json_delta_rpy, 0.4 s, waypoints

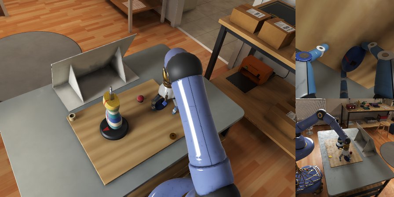R 434 -369 25, 0 0 -100, 99 -11 0, 98, tips 0 -55 147, 52 25 147, -53 26 147. Base. Camera 115 278 861, 37 -56 -74, -79 -61 6

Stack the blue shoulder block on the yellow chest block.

{"arm": {"position": {"x": 1.3, "y": 5.8, "z": 28.1}, "rotation": {"roll": 0.0, "pitch": 0.0, "yaw": -2.5}, "grip": 0.59, "thumb": {"thumb_x": 0.0, "thumb_y": 0.0, "thumb_z": 0.3}, "index": {"index_x": -13.6, "index_y": -3.1, "index_z": 0.0}, "middle": {"middle_x": 13.8, "middle_y": -3.7, "middle_z": 0.0}}, "base": {"forward": 0.1, "left": 0.2, "turn_left": 0.0}}
